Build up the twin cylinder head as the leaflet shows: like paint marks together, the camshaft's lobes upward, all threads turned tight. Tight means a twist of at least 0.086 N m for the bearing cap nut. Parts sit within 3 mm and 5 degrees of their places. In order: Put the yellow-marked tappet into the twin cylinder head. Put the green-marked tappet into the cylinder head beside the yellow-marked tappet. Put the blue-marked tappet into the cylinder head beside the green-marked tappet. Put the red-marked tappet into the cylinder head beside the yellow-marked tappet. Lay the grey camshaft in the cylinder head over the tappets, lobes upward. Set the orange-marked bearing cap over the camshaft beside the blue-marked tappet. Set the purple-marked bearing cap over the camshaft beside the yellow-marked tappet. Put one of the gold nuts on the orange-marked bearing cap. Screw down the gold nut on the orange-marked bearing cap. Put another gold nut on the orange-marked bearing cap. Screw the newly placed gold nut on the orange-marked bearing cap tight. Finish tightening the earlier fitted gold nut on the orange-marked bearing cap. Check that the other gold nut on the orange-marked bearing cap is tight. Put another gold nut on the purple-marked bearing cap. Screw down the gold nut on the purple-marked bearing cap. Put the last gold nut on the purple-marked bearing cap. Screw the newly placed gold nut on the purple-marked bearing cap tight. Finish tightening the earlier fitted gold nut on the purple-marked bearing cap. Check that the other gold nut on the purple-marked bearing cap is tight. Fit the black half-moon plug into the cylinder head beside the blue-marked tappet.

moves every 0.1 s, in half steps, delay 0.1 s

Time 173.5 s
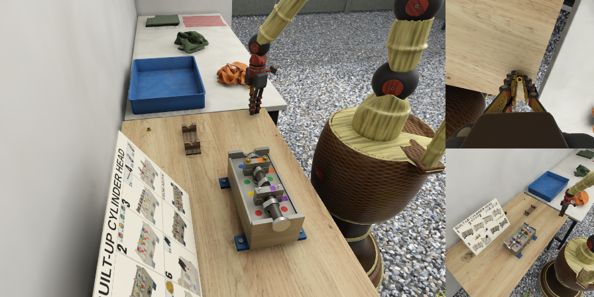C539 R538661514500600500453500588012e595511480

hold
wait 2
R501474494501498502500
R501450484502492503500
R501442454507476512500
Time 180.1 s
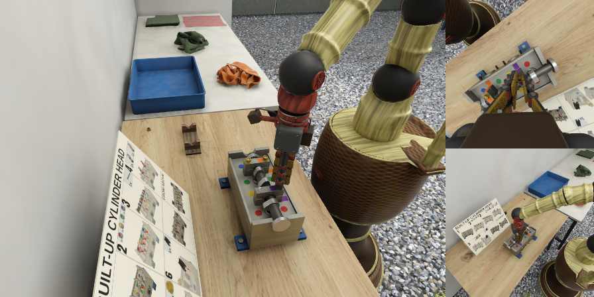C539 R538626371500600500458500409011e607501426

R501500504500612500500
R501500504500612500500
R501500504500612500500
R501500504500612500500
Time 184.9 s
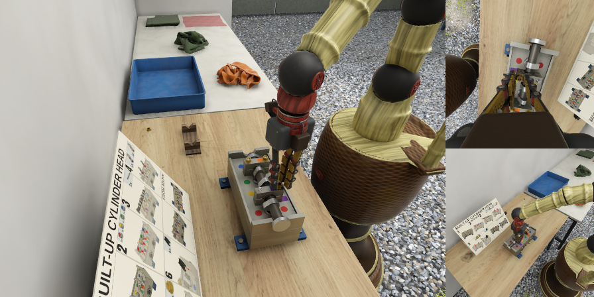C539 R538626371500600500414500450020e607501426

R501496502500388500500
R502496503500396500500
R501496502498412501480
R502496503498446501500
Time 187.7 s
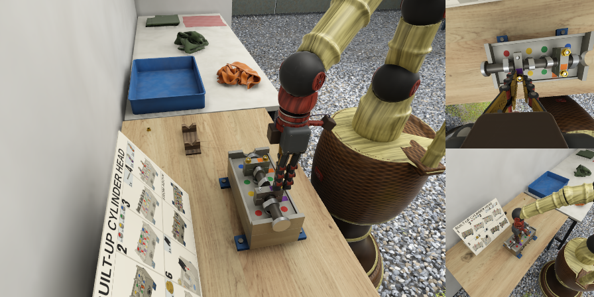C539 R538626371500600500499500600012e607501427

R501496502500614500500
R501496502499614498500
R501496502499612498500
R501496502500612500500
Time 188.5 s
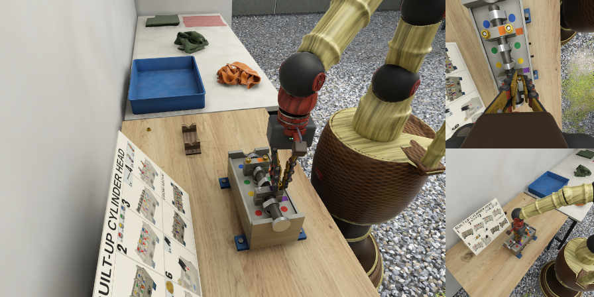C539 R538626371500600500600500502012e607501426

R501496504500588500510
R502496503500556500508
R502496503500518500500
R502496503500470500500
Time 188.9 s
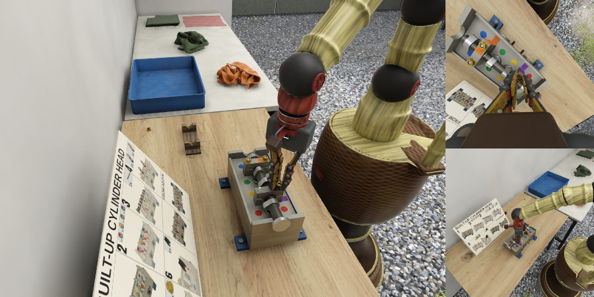C539 R538626371500600500582500443012e607501426

R502496503500430500500
R501496502500404500500
R501498502500392500500
R501498502500388500500
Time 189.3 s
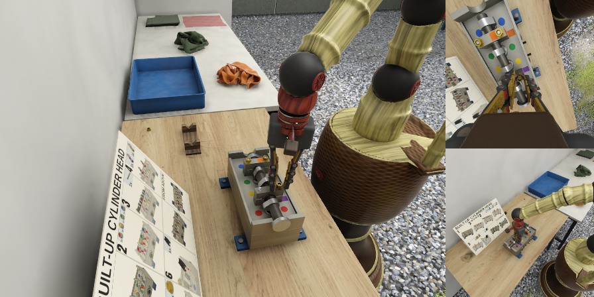C539 R538626371500600500600500493020e607501426

R500496503500388500500
R500496503500388500500
R502496503500386500500
R502496503500386500500
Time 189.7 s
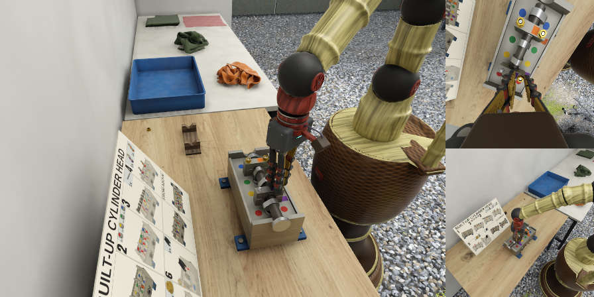C539 R538626371500600500573500568020e607501426

R502496503500386500500
R501496502500388500500
R501498502500388500500
R502496503500386500500
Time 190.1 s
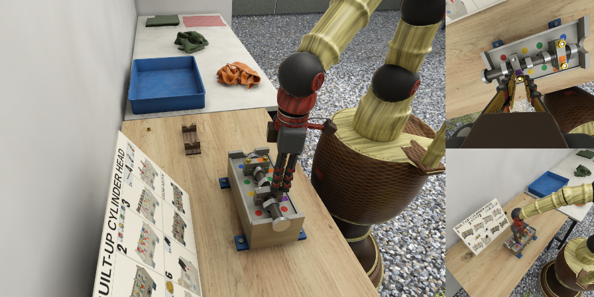C539 R538626371500600500509500600020e607501426

R502496503500386500500
R502496503500388500500
R501498502500388500500
R500498503500386500500
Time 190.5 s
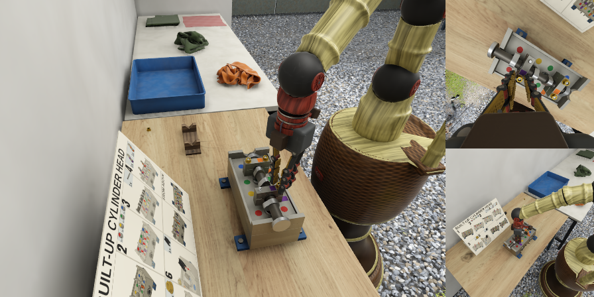C539 R538626371500600500425500566020e607501426

R500496503500386500500
R502496503500386500500
R502496503498388501500
R502496503498388501500
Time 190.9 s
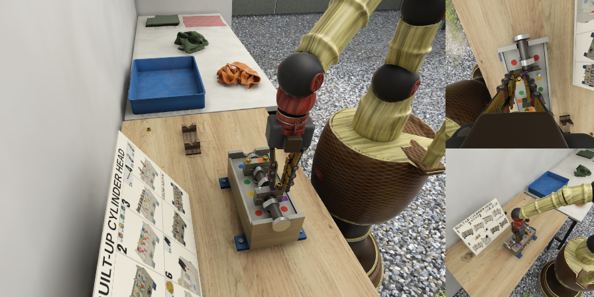C539 R538626371500600501401500489020e606501426

R502496503500386500500
R501496502500386500500
R501498502500388500500
R501496502500398500500
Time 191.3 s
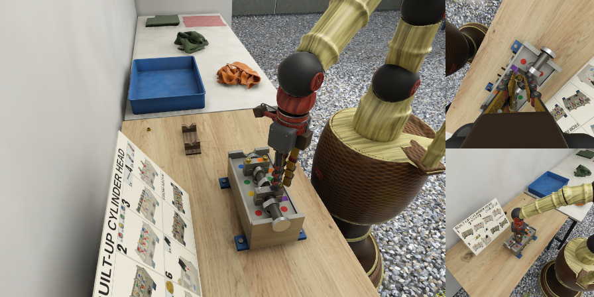C539 R538626371500600500441500419020e607501426

R502496503500414500480
R502496503498446501500
R502498503498476501500
hold
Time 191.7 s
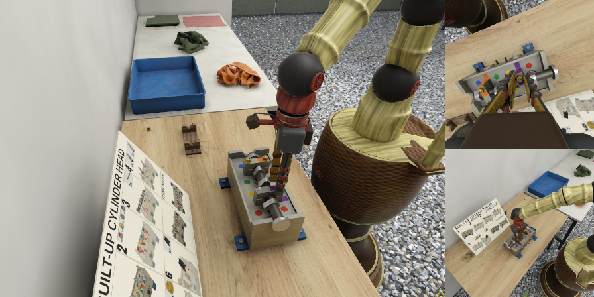C539 R538626371500600500490500401020e607501426

R501496502
hold
hold
hold
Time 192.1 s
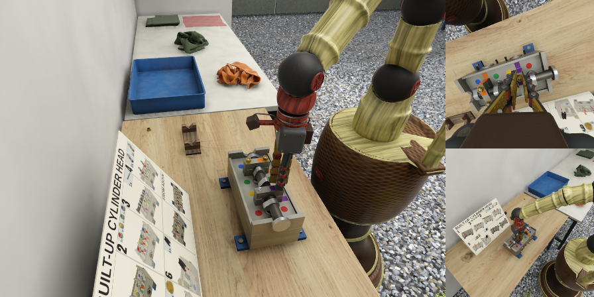C539 R538626371500600500491500400013e607501426

hold
R502496503500536500500
R501496504500572500500
R501496504500596500500
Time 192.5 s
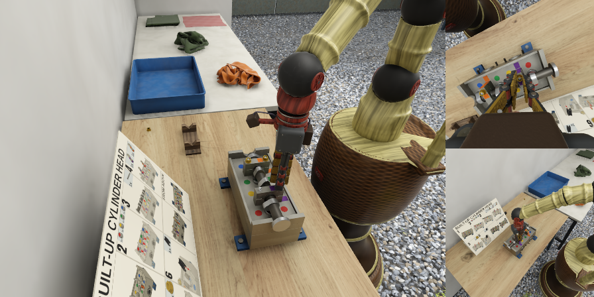C539 R538626371500600500473500404012e607501426

R502496506500608500500
R504496505500612500500
R504496505500612500500
R504496505502614499500
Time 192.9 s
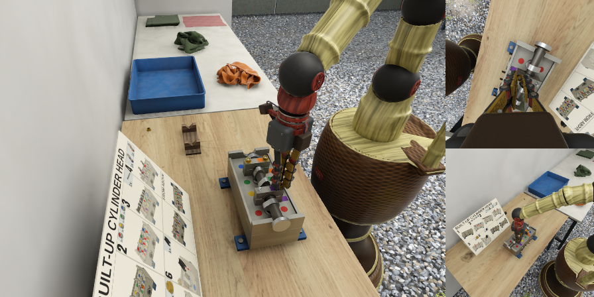C539 R538626371500600500413500450012e607501427

R504496505500614497500
R504496505499612498500
R504496505500612500500
R504496502500614500500
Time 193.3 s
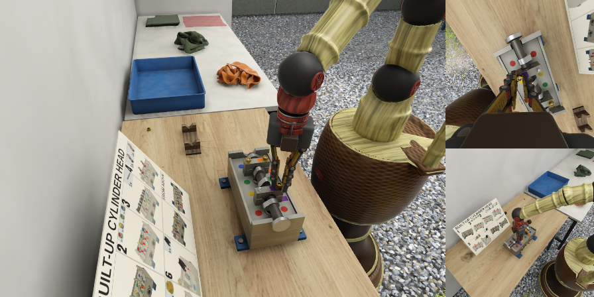C539 R538626371500600500405500530012e607501427

R504496502502614499500
R504496502500614500500
R504496502500614500500
R504496502500612500500
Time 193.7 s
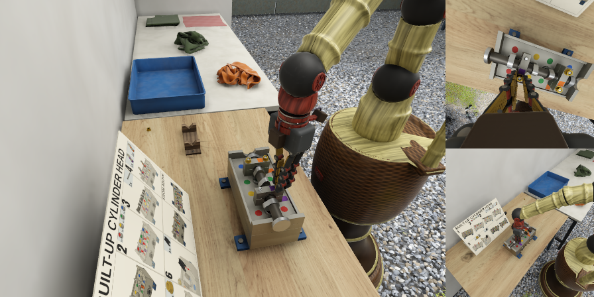C539 R538627371500600500459500591012e607501427

R504496502499612498500
R502496503499614498500
R501496502499614498500
R501496502500614500500
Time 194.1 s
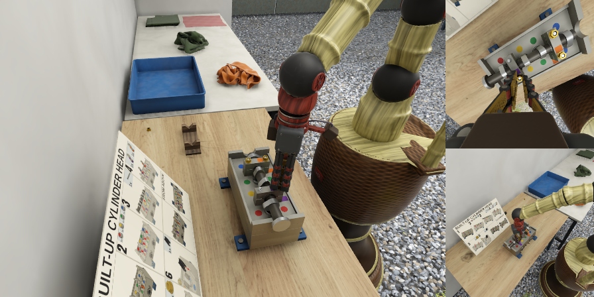C539 R538627371500600500539500592012e607501427

R501496502500614500500
R501496502500612500500
R501496502500612500500
R501496502500614500500
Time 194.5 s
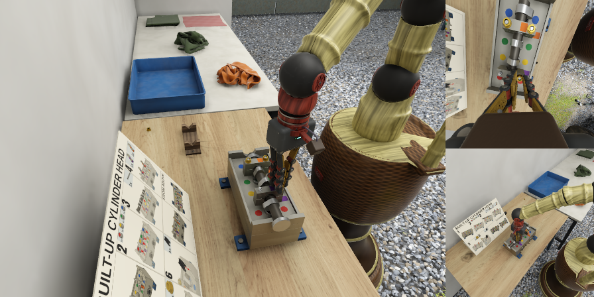C539 R538627371500600500594500533012e607501426

R501496502500612500500
R501496502500602500500
R501496504500588500510
R502496503500556500508
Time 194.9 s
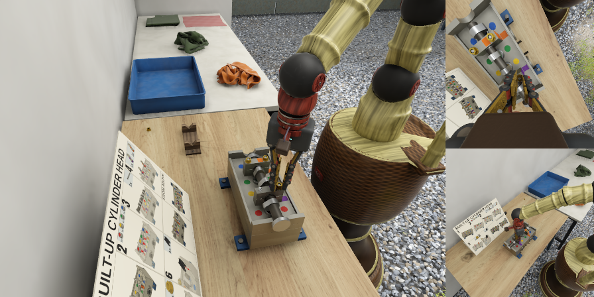C539 R538627371500600500590500457012e607501426

R502496503500518500500
R502496503500470500500
R502496503500430500500
R502496503500404500500
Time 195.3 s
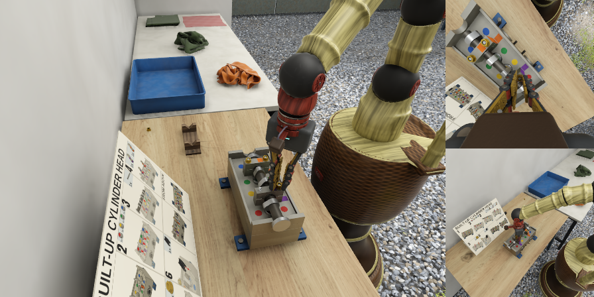C539 R538627371500600500590500457012e607501426

R501496504500392500500
R500496503500388500500
R501498502500388500500
R501498502500388500500
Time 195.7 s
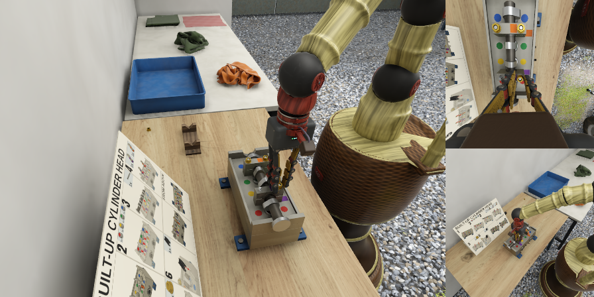C539 R538627371500600500594500533020e607501426

R501496502500386500500
R501496502500386500500
R502496503500388500500
R502496503500388500500
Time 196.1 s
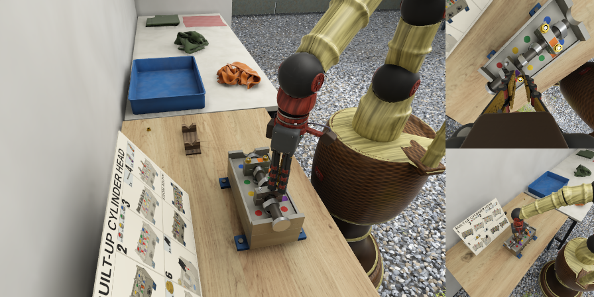C539 R538627371500600500539500592020e607501426

R502496503500386500500
R502496503500386500500
R501498502500386500500
R500496503500388500500
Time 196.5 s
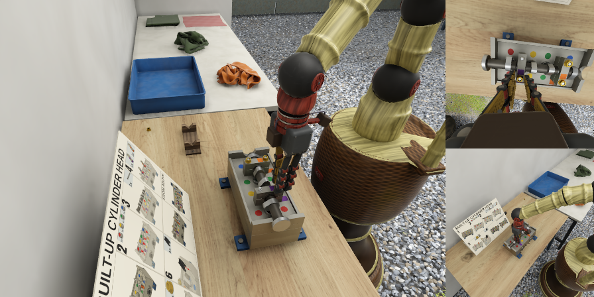C539 R538627371500600500458500591020e607501426

R500496503500388500500
R502496503500386500500
R502498503500386500500
R502496503498388501500
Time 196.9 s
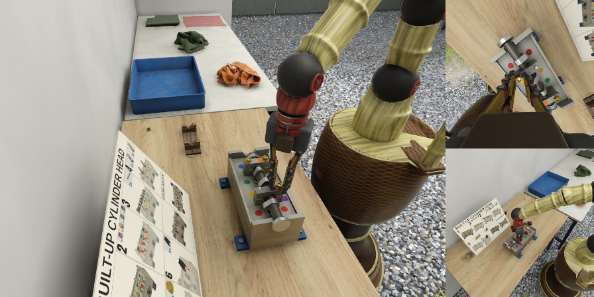C539 R538627371500600501408500540020e606501426

R502496503498388501500
R502496503500386500500
R501498502500386500500
R501498502500386500500
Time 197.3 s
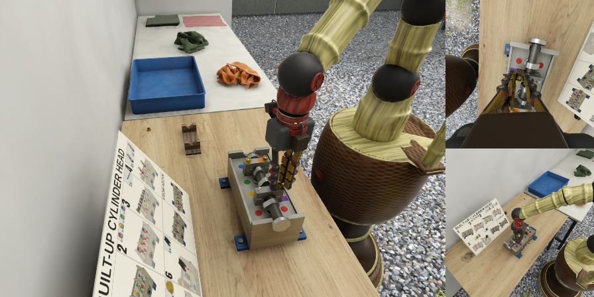C539 R538627371500600500414501450020e607501426

R501496502500390500500
R502496503498398501500
R502496503498412501480
R502496503500446500500
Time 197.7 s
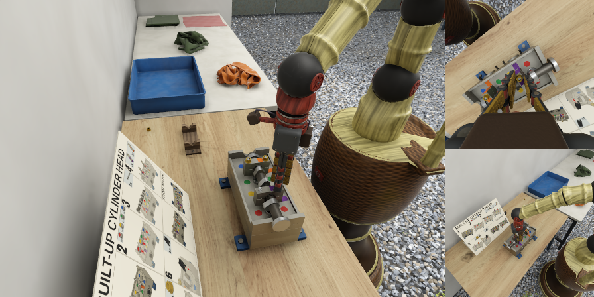C539 R538627371500600500474500404020e607501426

R501496502500478500500
R501498502500494500500
hold
hold
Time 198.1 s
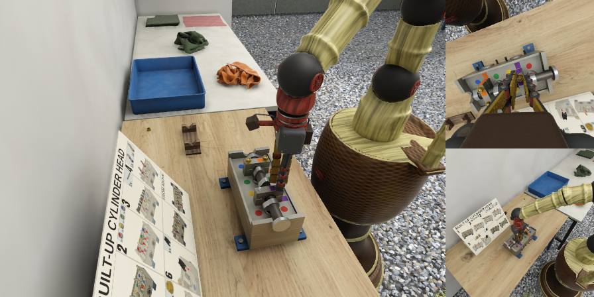C539 R538627371500600500491500400014e606501426

R501496504
hold
hold
R501496504500536500500
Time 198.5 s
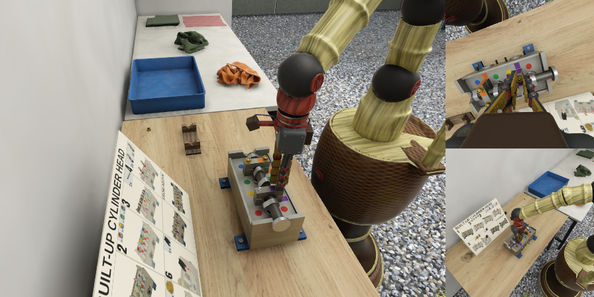C539 R538627371501600500491500400012e606501426

R499496506501572502500
R500496507501598502500
R502496506500608500500
R502496506500614500500
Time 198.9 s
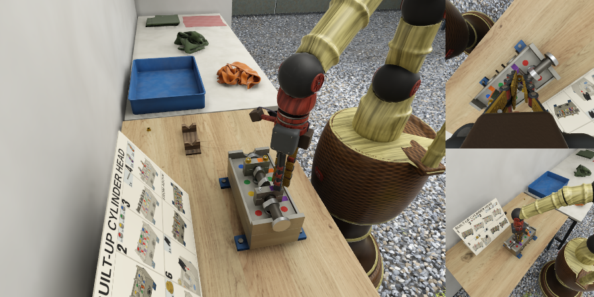C539 R538627371500600500441500419012e607501426

R503496508500616500500
R503496508502614499500
R505496506502614499500
R505496506502616499500
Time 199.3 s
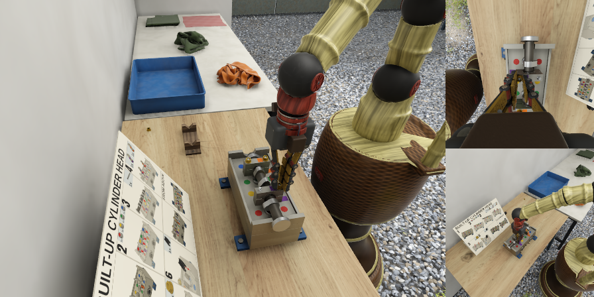C539 R538627371500600500402500478012e607501427

R505496506502616499500
R506496505502614499500
R505496504500614500500
R505496504499616498500
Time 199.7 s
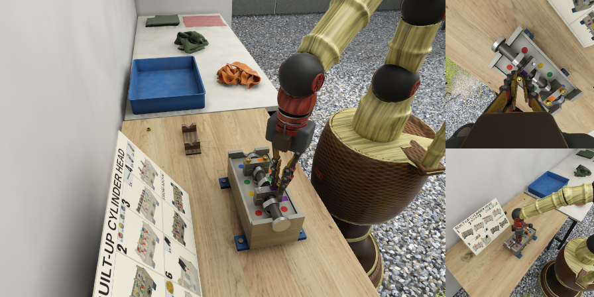C539 R538627371500600500425500566012e607501427

R505496504499616498500
R506496501500614497500
R506496501500614497500
R506496501499616498500
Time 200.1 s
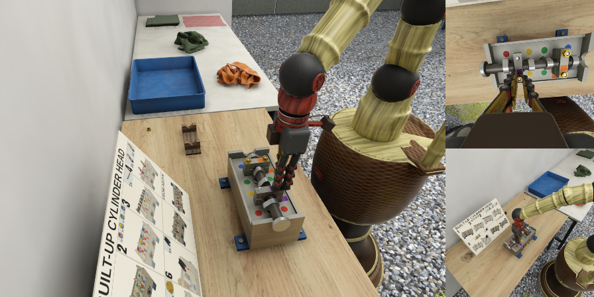C539 R538627371500600500498500600012e607501427

R504496499500616500500
R503496500500616500500
R503496500499614498500
R503496500499614498500
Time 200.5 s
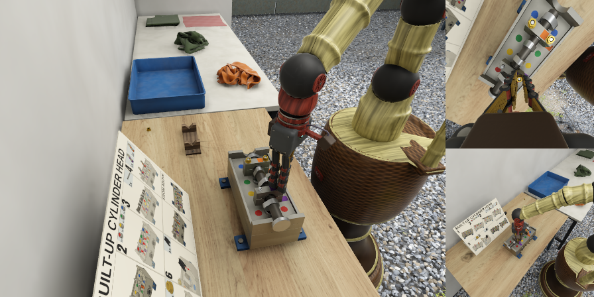C539 R538627371500600500573500569012e607501426

R502496499500616500500
R500496500500616500500
R500496500498614501500
R500496500498604501500
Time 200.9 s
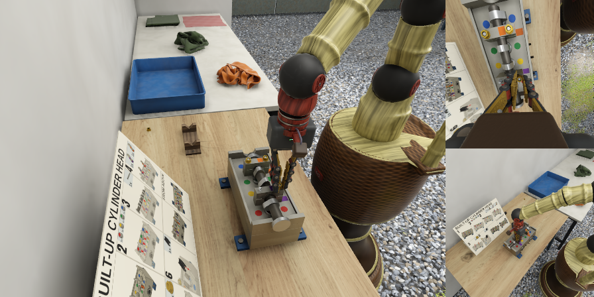C539 R538627371500600501600500503012e607501426

R498496501498588501510
R498496501500556500509
R500496503500524500500
hold
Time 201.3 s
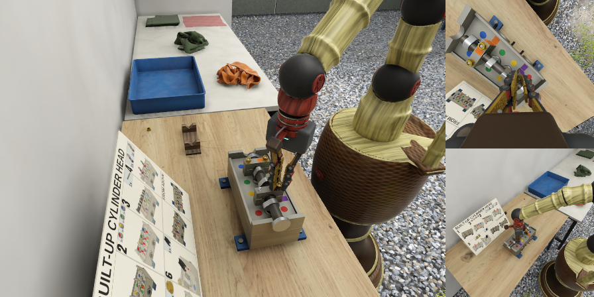C539 R538627371500600501582500443012e606501426

hold
R501496502
hold
hold
hold
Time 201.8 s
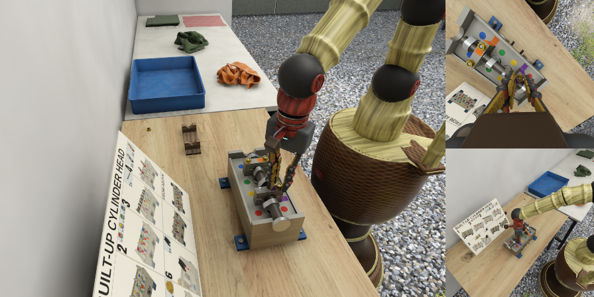C539 R538627371500600501582500442021e606501426

hold
R501492504
R498476511498494504500
R495458524496486508500
R487460549493468518500
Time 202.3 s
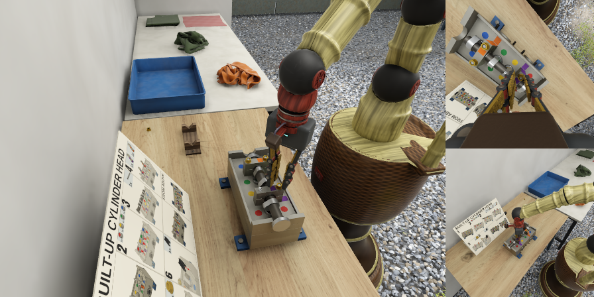C539 R537624372498600500583501445021e608500427

R475476575493452528503
R471488588495444534500
R471488588499442536505
R469488587503442538500
